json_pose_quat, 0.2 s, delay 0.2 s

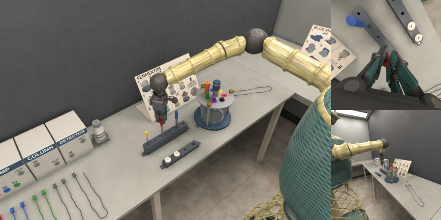R 739 264 195, -1 0 -100, -57 82 0, 13. Base. Camera -34 775 1112, 60 -42 -68, -59 -80 -3
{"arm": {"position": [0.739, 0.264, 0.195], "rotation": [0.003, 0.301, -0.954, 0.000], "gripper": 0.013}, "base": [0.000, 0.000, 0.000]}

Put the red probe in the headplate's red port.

{"arm": {"position": [0.738, 0.255, 0.274], "rotation": [0.002, 0.305, -0.952, 0.000], "gripper": 0.000}}
